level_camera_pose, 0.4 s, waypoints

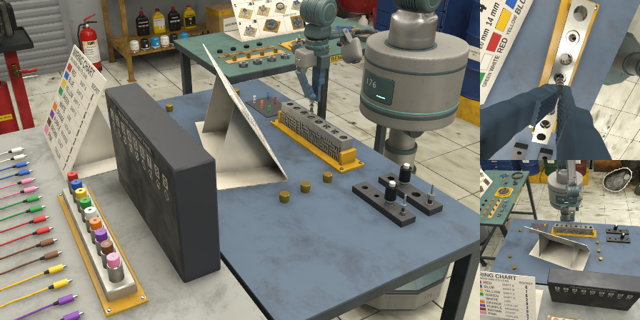R 205 577 1366, 1 100 1, 88 -1 48, 3. Base. Camera 726, -1 50 87, 100 2 0
R551644592501600501588499548003 B500500500

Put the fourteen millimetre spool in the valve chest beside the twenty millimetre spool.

R551645592500600501587500548000 B500501500
